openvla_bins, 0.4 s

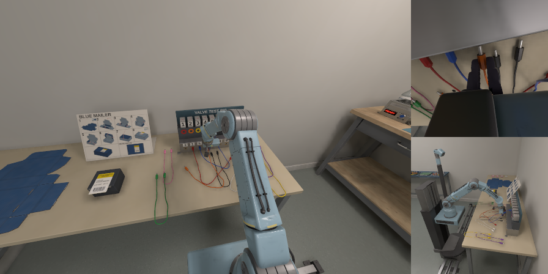R 8 82 920, -4 61 79, 99 -10 13, 11. Base. Camera 672, 0 -79 -61

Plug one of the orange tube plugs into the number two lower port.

127 123 134 128 128 128 0 128 128 128
